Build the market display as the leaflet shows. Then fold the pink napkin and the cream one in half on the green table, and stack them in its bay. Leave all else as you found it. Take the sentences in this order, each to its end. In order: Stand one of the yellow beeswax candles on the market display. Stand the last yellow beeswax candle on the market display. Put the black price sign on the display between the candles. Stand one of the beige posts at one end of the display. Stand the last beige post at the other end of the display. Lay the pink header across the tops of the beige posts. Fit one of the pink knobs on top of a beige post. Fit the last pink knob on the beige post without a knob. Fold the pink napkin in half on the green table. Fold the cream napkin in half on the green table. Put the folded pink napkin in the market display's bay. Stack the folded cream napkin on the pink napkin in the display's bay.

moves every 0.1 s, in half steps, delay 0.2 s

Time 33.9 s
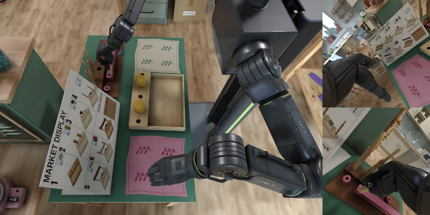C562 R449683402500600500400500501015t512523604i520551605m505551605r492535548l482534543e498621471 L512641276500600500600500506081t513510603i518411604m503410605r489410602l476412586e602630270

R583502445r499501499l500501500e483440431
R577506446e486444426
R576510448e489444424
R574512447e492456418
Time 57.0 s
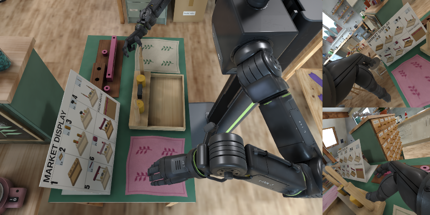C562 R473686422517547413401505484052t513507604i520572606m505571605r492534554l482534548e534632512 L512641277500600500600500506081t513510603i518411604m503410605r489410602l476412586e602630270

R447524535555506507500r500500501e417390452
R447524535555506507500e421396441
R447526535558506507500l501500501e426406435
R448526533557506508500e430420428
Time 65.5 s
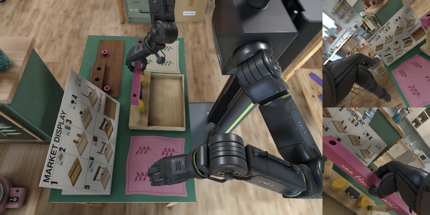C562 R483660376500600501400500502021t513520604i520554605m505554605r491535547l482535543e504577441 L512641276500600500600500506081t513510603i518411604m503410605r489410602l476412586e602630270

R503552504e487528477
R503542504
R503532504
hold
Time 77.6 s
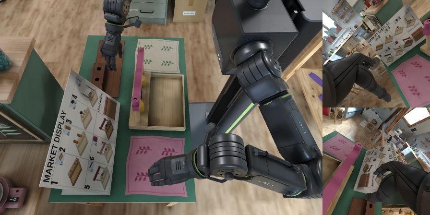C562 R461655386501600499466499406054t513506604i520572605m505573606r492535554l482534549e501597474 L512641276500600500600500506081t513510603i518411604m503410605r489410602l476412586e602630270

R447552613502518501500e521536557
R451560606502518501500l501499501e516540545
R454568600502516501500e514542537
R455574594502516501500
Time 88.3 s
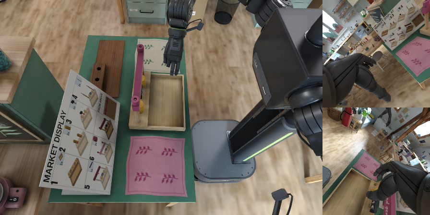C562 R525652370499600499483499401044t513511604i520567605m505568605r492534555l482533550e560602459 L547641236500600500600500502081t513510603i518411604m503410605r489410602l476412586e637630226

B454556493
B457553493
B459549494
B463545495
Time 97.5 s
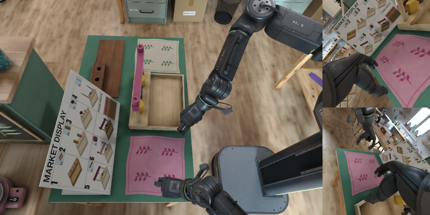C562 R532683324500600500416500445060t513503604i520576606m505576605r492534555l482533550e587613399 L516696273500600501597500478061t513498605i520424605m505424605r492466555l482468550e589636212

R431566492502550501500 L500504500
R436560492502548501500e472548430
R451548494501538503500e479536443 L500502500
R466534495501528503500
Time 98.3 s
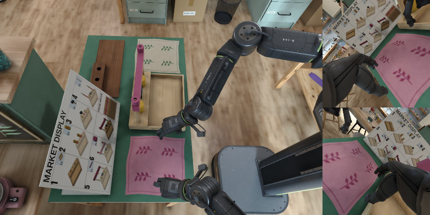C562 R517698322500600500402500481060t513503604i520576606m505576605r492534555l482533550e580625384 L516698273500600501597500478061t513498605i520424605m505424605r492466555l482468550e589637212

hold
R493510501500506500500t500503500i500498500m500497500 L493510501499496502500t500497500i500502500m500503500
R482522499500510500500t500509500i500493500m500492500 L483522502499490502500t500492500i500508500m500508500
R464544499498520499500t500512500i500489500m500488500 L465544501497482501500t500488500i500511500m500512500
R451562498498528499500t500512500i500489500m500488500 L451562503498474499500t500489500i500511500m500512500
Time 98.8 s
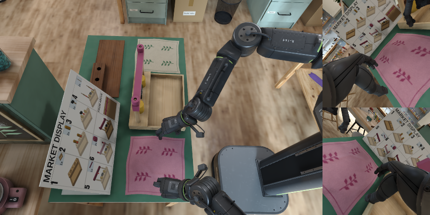C562 R516699322500600500401500483055t513506605i520573606m505573605r492534555l482533550e580626383 L515699273500600500598500479056t513495605i520426606m505427605r492466555l482468550e588638213

R446578498500532500500t500511500i500489500m500488500 L444578502498472499500t500489500i500511500m500512500
R449584497499530502500t500510500i500487500m500488500 L449586502500472500500t500490500i500512500m500512500
R464576499t500510500i500491500m500495500 L463578500499480502500t500490500i500511500m500505500
R482564499t500503500i500493500m500495500 L481566501t500494500i500506500m500505500e493528555
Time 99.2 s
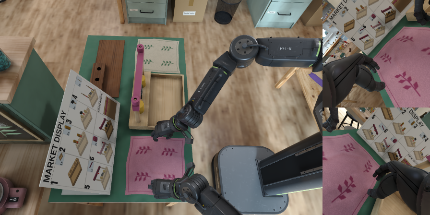C562 R508710322501600500400501497026t513520605i520559606m505558606r492534555l482533550e579634373 L506709273501600500600499492028t513482605i520441606m505442605r492466555l482468550e585643223

R495546502t500504500 L495546502t500496500i500503500m500503500
R500532500t500502499i500497499m500497499 L500532500t500496499i500504499m500503499
R502518501t500508498i499496498m500495498r500500499l500500499 Lt502481493i499511496m500510496r500500498l500499499
Rt500501500i500500499m501499500r500500501l500500501 L502508501t500499500i501500500m500501500r500500501l500500501
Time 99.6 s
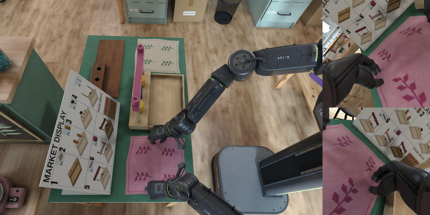C562 R505718322500600499400500502015t513525605i520552606m505553605r492534555l482533550e580640367 L504718273500600499600500498015t513475605i520448606m505447605r492466555l482468550e584647230

Lt500502501i500499501r500500501
Rt501503499i500499500m500499500r500500499l500500499 Lt499500500i500500501m500500501r500499500l501500500
R502498501t501508497i499495499m500496498r500500497 L502496501t501491497i499504499m500504498r500500497l501500498
R502490501t501510497i499494499m499495498l501500498 L502490501t500493498i500503499m500504499
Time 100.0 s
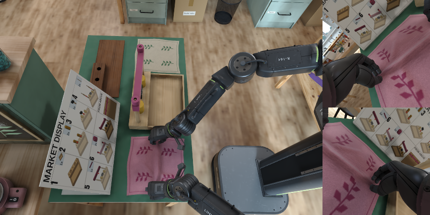C562 R505719322500600499400500502010t513529604i520551604m505551605r492534556l482533550e580641366 L504719273500600500600500498006t513470603i519452605m505450605r492466555l482467550e584648231

Rr500500498l501500498 Lt500499500i500501500m500501500r500500498l501500498
Rt500503500m500499500r500500498 Lt500502501m500499501r500500498l500500498
Rt500500501i500499500r500500498l500500498 L504492500t500503501r500500498l500500498
Rt500498501m500501501r500500498l500500498 Li500499500r500499498l500499499
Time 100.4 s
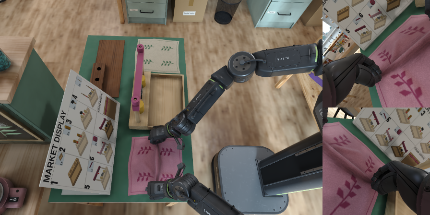C562 R505718322500600500400500502000t514535602i519547604m505547603r492534553l483533548e580640367 L504718273500600499600500498000t513465602i519454604m505453604r492466552l483467547e584647230

Rr500500498 Lt500503501
Rt499497501i501500501r500501499l500501499 Lm500499501r500499500
Lt499506501i501494501m500495501r500500503l500500503
Rt499497501r500501501l500501501
Rt500496501i500504500m501503501r500498503l500498503 Lt500503501i500497501m500498500
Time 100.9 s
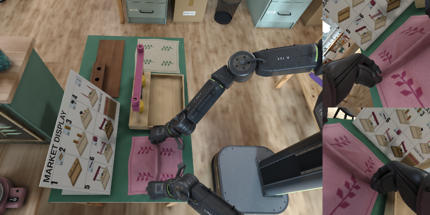C562 R505718322500600500400500502002t513532603i520547605m505548604r492534550l482534545e580640367 L504718273500600499600500498005t513470604i520452605m505451605r492465552l482466547e584647230

R504496500500502500500t500491501i500509500m501508501r500498503 L502496501t500506500i500494500m500494500r500500502
R504494500t500486501i500514500m500513501r500499503l500499502 L502494501t500511500i500489500m500489500l500500501
Rt500483500i500516500m500516500l500500501 Lt500514500i500486500m500486500
R503494499t500488500 Lr500501501l500501501
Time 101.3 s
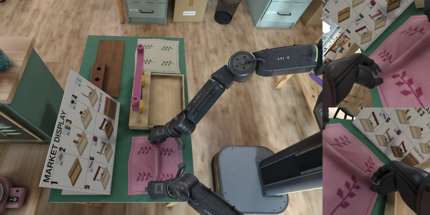C562 R505718322500600500400500503018t513524605i520555605m505555605r492533553l482532548e580640367 L504718273500600499600500498021t513477604i520444605m505444605r492466555l482467549e584647230

Rr500501501l500500501
R503498499m500502500 Lt500503500
R504502502l500501501 L502502501
R504506502 L502506501
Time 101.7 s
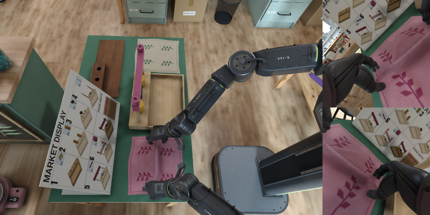C562 R505717322500600500400500503041t513512605i520566605m505566605r492534555l482532549e580640367 L504717273500600499600500498041t513487604i520434605m505434605r492467556l482467550e584647229

R504510502 L504510502
R502512501e500504484 L504512502
R503510499 L504510500
R503506499 L503506499
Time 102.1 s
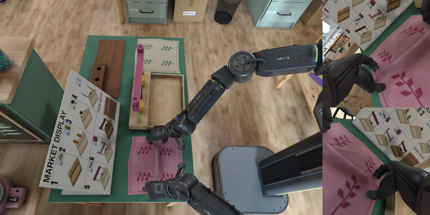C562 R505719322500600500400500503042t513512605i520566605m505567605r492534555l482533550e580640366 L504719273500600499600500498042t513488604i520434605m505434605r492467556l482467550e584647230

hold
hold
L503504499501500498500
hold
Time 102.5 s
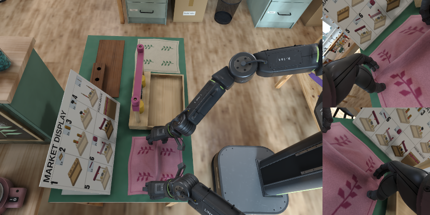C562 R505719322500600499400500503041t512512605i520566605m505566605r492534555l482533550e580640365 L504719273499600500600500498042t513488604i520434605m505434605r492467556l482467550e584648231

Ri500501501m500501501
hold
Rt501501500i500500501m500500501 Lt500498501i500501500
R505506503t501505500i500495500m500495500 Lt500494500i500505500m500504500
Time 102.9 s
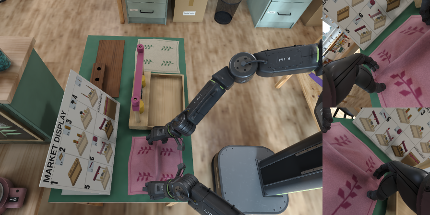C562 R505719322500600499400500503041t512512605i520566606m505566605r492534555l482533550e580640365 L504719273500600500600500497042t513488604i520434605m505434605r492467556l482467550e584648230

R508506502t500505500i500494500 L507504499
R511506501t500505500m500495500 L509506500i500505500m500505500
R511506501t500505500i500494500m500495500 L510506499t500495500i500505500m500504500
R512506502i500493500m500495500 L512506500i500505500m500504500
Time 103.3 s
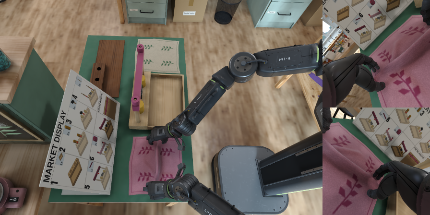C562 R505719322499600499400499503034t513516605i520562606m505562605r492534555l482533550e580640366 L504719273500600500600500498034t512484604i520437605m505437605r492467556l482467550e585648230

R512506502t500504500m500495500 L512506500t500496500i500505500m500504500
R512506502t500505500i500493500m500495500 L512506500t500496500i500505500m500504500
R512506502t500505500i500493499m500495500 L512506500t500496500i500505500m500504500
R513506501t500505500i500493499m500495500 L512506500t500496500i500505500m500504500
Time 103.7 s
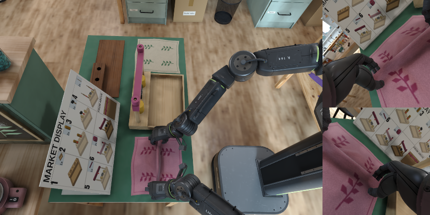C562 R507719322499600499400499503023t513520605i520557606m505556605r492534555l482533550e580640367 L505719273500600500600500497025t512479604i520442605m505442605r492467556l482467550e585648229

R512506502t500505500i500493500m500495500 L512506500t500496500i500505500m500504500
R511506501t500504500i500495500m500495500 L512506500t500496500i500506500m500504500
R511506501t500504500i500495500m500495500 L512506500t500496500i500506500m500504500
R511506501t500505500i500494500m500495500 L512506500t500496500i500506500m500504500
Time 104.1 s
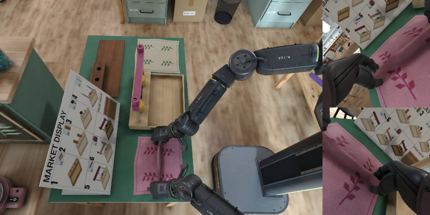C562 R508719322500600499400500503011t513526605i520549606m505550605r492534555l482533550e580639368 L507719273500600500600500497015t512474604i520447606m505447605r492467556l482467550e586648228

R512506502t500505500i500495500m500495500 L512506500t500496500i500506500m500504500
R512506502t500505500i500494499m500495500 L512506500t500496500i500506500m500504500
R512506502t500505500i500494499m500495500 L513506498t500496500i500506499m500505500
Rt500505500i500495499m500495500 Lt500496500i500506499m500505500
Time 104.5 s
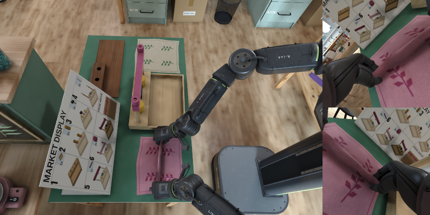C562 R509719322500600499400500503000t513532605i520543606m505544605r492534555l482533550e580639369 L508719273500600500600500498004t512470604i520454606m505452605r492467556l482467550e586648227

Rt499506500m500495500 Lt500496500i500506499m500505500
Rt500507498i498496499m500497499 Lt500496500m500505500
Rt500514495i497493497m499493496r499500498l501500498 L504506500t500494500m500505500
R504496500501500503500t501519493i496490496m499490495 L503494499501500503500t500495499i498505499m500502499
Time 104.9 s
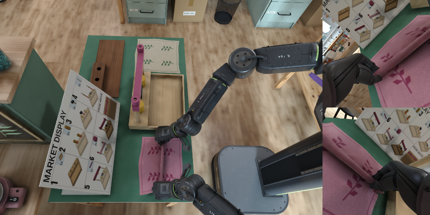C562 R510718322500600499400500503000t513532606i522542606m506542606r492534555l482533550e580639370 L509719273500600500600500497000t512468605i522458605m506456606r492467556l482467550e586648226

R500478500501500507500r500500497 L502478501501500507500t501488496i497507497m499506497r500499498l500499498
R497462501501500510500l501500498 L500462500500498512500t502482493i496509496m499508495r500500497l501500498
R497450501500500512500r500500498 L499450502499498513500t502482493m499509495
R500458500501500510500r500500498l500500498 L500456500m499509496r500500498l501500498
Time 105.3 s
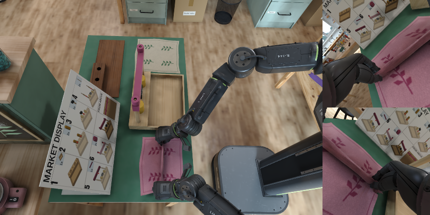C562 R510717321497600500400497503000t513533606i522540605m505540606r492534552l483533548e580638371 L508717273497600500600503498000t512467605i522459605m506457606r492466554l482467549e587648224

R502472501r500500498l500500498 Lr500500498
Rr500500498 Lr500500498l500500498
Rr500500498l500500498 Lr500500498l500500498
Rr500501498 Lr500500498
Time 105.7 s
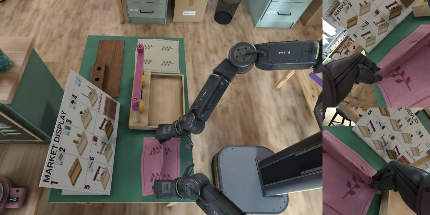C562 R509711321493600501400493503000t513533606i522540605m505540606r492534550l482533545e580636373 L508711273493600500600507498000t512467605i522460605m506457606r492466552l483467547e587646222

Rl500501499 Lr500500498l500500498
Rl500501499 Lr500500498
R499486502499500506500r499501499 L500486500499502506500l500499498
R495468502499500513500l500501499e498486508 L496468500499502513500r499499499e499488490
R488442500500500525500e498476517 L488442500500502525500
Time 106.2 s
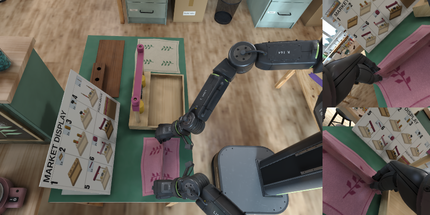C562 R509711321493600501400493503000t513533606i522540605m505540606r492535548l482534544e580636374 L508711273493600500600507498000t512467605i522460605m506457606r492467549l482467544e587646222

R484420500500500534500r500501499e498470524 L484420500500500534500l500499499
R480406503501498539500e499470527 L481406501501500539500r500499499
R478400502499498543500e500472525 L478398502502500542500
R481406501499498543500 L482404504502502542500r500499499
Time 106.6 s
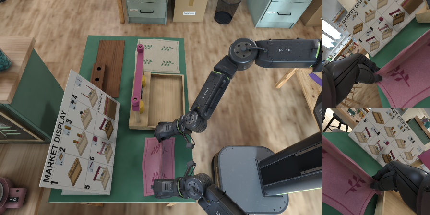C562 R507703321481598501402481503000t513533606i522540605m505540606r491536547l482535543e579632377 L506703273481598500598519498000t512467605i522460605m506457606r491466548l482466543e588644218

R486418501500500541500 L486418501502502542500r500499499
R504460502500500534500 L504460500500500534500
R524510502501500523500 L526512498501500523500
R550550500500500512500 L548550499500500512500
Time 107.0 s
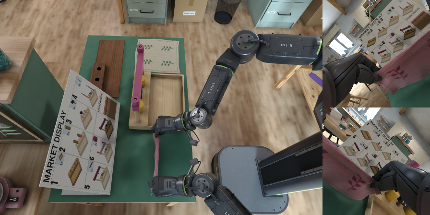C562 R503689322460592501408460502000t513533606i522540605m504540606r491536547l482535543e580629381 L502689273460592501592540497000t512467605i522460605m506457606r492465547l482465543e590643215

R566566500499500502500e513542509 L567568498501500503500
R578568499500500496500e513536509 L577570497499500497500
R584566500499500493500e513534509 L583568498499500493500
R584566500499500493500e515534510 L583566498499500493500
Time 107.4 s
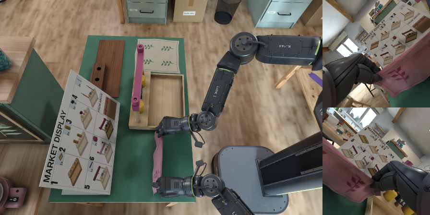C562 R509695321454589501411454502000t513532606i522540605m504540606r491536547l482535543e582635383 L508695273454589501589546498000t512467605i522460605m506457606r492464547l482465543e595649212

R581566501500500491500 L582566497500500491500
R574566502500500491500 L574566497500500491500e527522488
R565564502500500491500 L565564497500500491500
R555558500500500491500 L554556498499500490500
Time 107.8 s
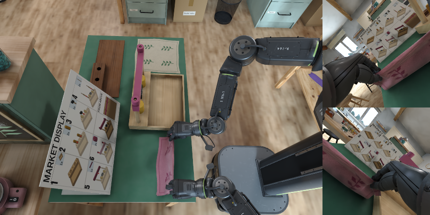C562 R522705321457590501410457502000t513533606i522540605m504540606r491536547l482535543e584640384 L521705273457590501590543498000t512467605i522460605m506457606r492464547l482465543e600654209

R543548501499500493500 L545550497
R531534501 L530534498498500495500
R520520502500500496500
R508508502
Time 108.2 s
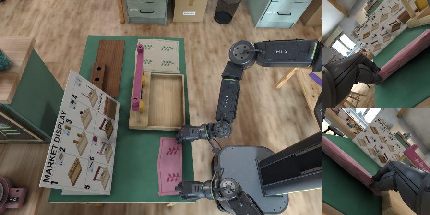C562 R530714321461592501408461502000t513533606i522540605m504540606r491536547l482535543e586645384 L529714272461592501592539497000t512467605i522460605m506457606r492464547l482465543e603657209

hold
hold
hold
Rt501517494i496494498m500493496 L498498499501500498500t501484494i496506497m499507496
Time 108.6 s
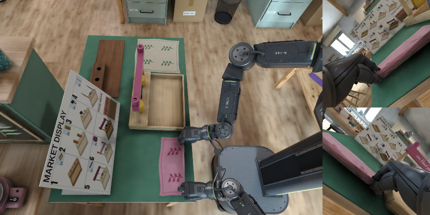C562 R532716321463593501407463502000t513533606i522540605m504540606r491536547l482535543e586646384 L531716272462592501592538497000t512467605i522460605m506457606r492464547l482465543e603657209

R501496503t500503498i499505501m501506500r500500501l500500501 L496496498t501497498i499495501m500495499r500500502l500500502
R501494503t499482500i501522503m501525501r500498505l501499505 L496494498t500518501i500476503m500477501r500501503l500501503
Rt499470499i500533501m500531500l500499504 Lt500530500i500468501m500473500r500501505l500501505
R500494500t500471499i499531499m500527499r500499507l501498506 L500494500t500530499i499473499m499473499r500501504l500501503
R503492499i498519497m499516498l500499503 L502492501t500518498i498483497
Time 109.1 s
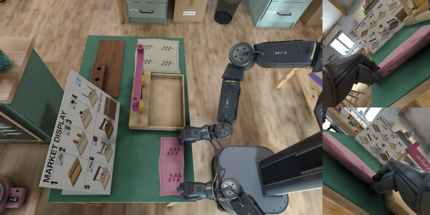C562 R532716321463593501407463502013t513526606i522550608m506554607r492535550l482534545e586645384 L530716272463593501593537498015t513474606i522447607m506445607r492465549l482466545e603657209

R512484500499500497500r500500503 L512484500500500496500i498493499r500500502l500500501
R520472502499500493500t500498500l500500501e494478511 L521472500499500490500l500500501
R518452501499500481500m500501500e489456517 L518452501499498481500i500499500r500500502
R510432503499500472500e484436521 L508432502499500472500l500500501
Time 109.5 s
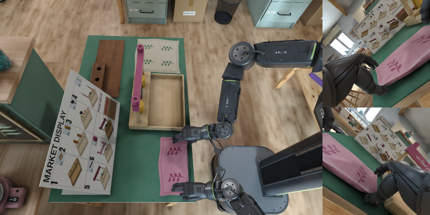C562 R532714321463593501407463502060t513503604i520576606m505575605r492534555l482533549e586644385 L531714272464593501593536498061t513497604i520424605m505424605r492466553l481467548e603656208

R492418510500498463500 L492418510499502465500r500500502
R476416523502494460500 L476416523497506460500r500501501l501501502
R453432547502484462500 L456432551498514462500e431444542
R435456574501476469500 L435454576498522467500
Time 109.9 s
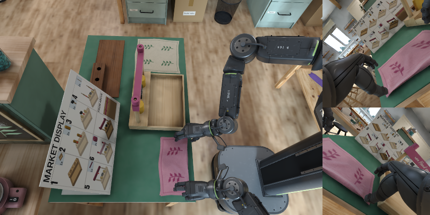C562 R533705322477597501403477502061t513502605i520576606m505576605r492534555l482533550e584634389 L532705272477597501597523498062t513498604i520424605m505424605r492466555l481467549e599648206

R423476590501470473500 L424476593498528474500
R421488594500472479500 L423486595498528478500
R434492578499476486500e506466519 L438492580499522486500
R451494555499484490500 L457494558499516490500
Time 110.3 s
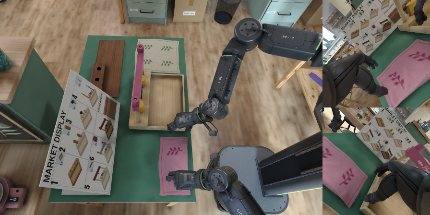C562 R525699332494600500401494490061t513502605i520576606m505576605r492534555l482533550e586625396 L523698283495600500599505487062t513498604i520424605m505424605r492467555l482468550e588643218

R474494531500490496500 L476496532
R488494514 L490498515
hold
hold
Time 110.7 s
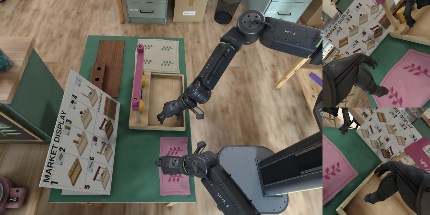C562 R517698341500600499402500481061t513502605i520576606m505576605r492534555l482533550e586622397 L516698292501600500598499478062t513498604i520424605m505424605r492467555l482468550e583641226

R502500501
hold
hold
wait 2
R504500497
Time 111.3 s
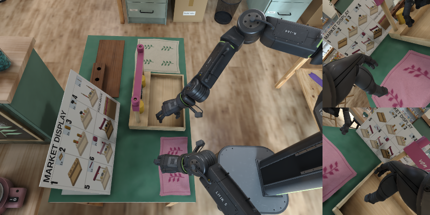C562 R517698341500600500402500481061t513502605i520576606m505576605r492534555l482533550e586622397 L516698292500600500598500478062t513498604i520424605m505424605r492467555l482468550e583641227

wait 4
B500496500
B500489500
B501481500
B501473500
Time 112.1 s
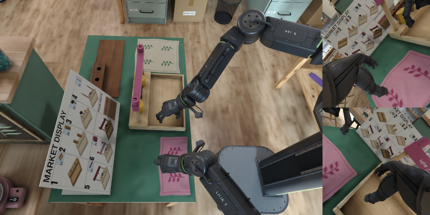C562 R517698342500600500402500481061t513502605i520576606m505576605r492534555l482533550e586622399 L516698293500600500598500478062t513498604i520424605m505424605r492467555l482468550e583641228

B501465499
B501458499
B501452499
B501446499
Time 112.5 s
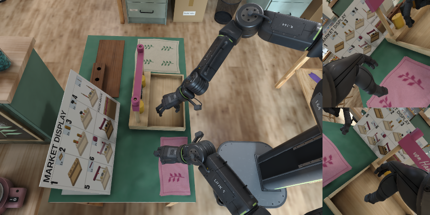C562 R517698354500600500402500481061t513502605i520576606m505576605r492534555l482533550e586622412 L515698305500600500597500478062t513498604i520424605m505424605r492467555l482468550e583641242

B501440499
B502436499
B502432499
B502429499
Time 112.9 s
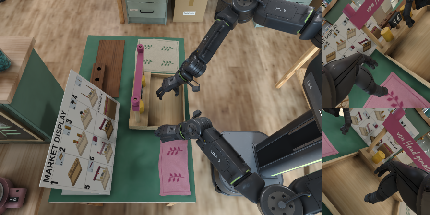C562 R517698377500600500402500481061t513502605i520576606m505576605r492534555l482533550e586622436 L515698328500600500597500478062t513498604i520424605m505424605r492467555l482468550e582641266

B502427499
B502426499
B502426499
B502427499
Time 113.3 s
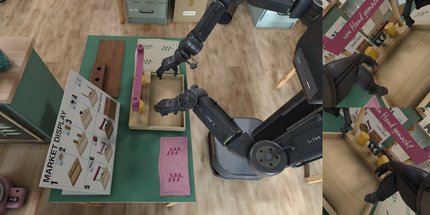C562 R517698407500600500402500481061t513502605i520576606m505576605r492534555l482533550e586622466 L515698358500600500597500477062t513498604i520424605m505424605r492467555l482468550e582641296

B502429499
B501432499
B501435499
B501439499
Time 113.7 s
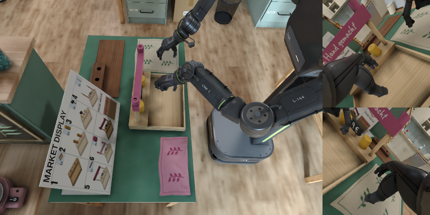C562 R516698437500600500402500482061t513502605i520576606m505576605r492534555l482533550e586622496 L515698388500600500597500477062t513498604i520424605m505424605r492467555l482468550e582641325

B502444499
B502450499
B501457500
B501464500
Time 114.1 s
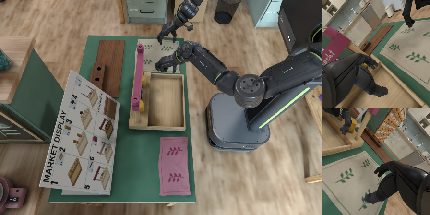C562 R517698462500600500402500482061t513502605i520576606m505576605r492534555l482533550e587622519 L515698413500600499597500477062t513498604i520424605m505424605r492467555l482468550e581641349

B501471500
B501479499
B500487500
hold
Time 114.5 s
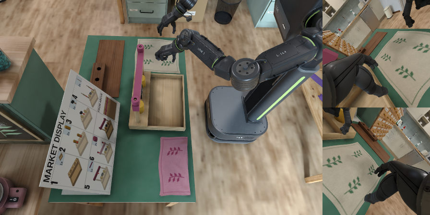C562 R517698476500600500402500482061t513502605i520576606m505576605r492534555l482533550e587622532 L515698427500600500597500477062t513498604i520424605m505424605r492467555l482468550e581641361

hold
hold
hold
hold
